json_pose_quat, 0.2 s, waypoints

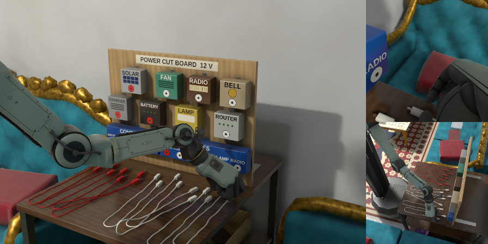R 709 -387 29, 37 4 -93, 2 -100 -4, 7, tips 22 38 128, 24 75 130, 8 53 90, -13 48 80. Base. Camera -471 -949 694, 81 50 -31, 52 -85 -1
{"arm": {"position": [0.709, -0.387, 0.029], "rotation": [0.022, -0.982, -0.006, -0.189], "gripper": 0.007, "thumb": [0.022, 0.038, 0.128], "index": [0.024, 0.075, 0.130], "middle": [0.008, 0.053, 0.090], "ring": [-0.013, 0.048, 0.080]}, "base": [0.000, 0.000, 0.000]}

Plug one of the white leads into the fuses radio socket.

{"arm": {"position": [0.713, -0.387, 0.016], "rotation": [0.021, -0.982, -0.006, -0.190], "thumb": [0.023, 0.037, 0.129], "middle": [0.008, 0.052, 0.090], "ring": [-0.013, 0.049, 0.080]}}
